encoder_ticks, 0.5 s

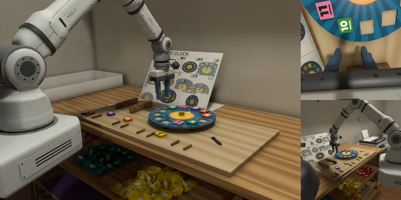R joints 17 46 90 0 44 95, 635 -182 895, 1 -1 -100, -92 38 -1, 42. Torso joints 533. Base. Camera -443 -612 1201, 88 40 -27, 41 -91 -3
2247,2568,3067,2045,2549,3131,42,533,0,0,2048

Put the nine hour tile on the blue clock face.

2112,2529,3168,2050,2490,3326,42,533,0,0,2048
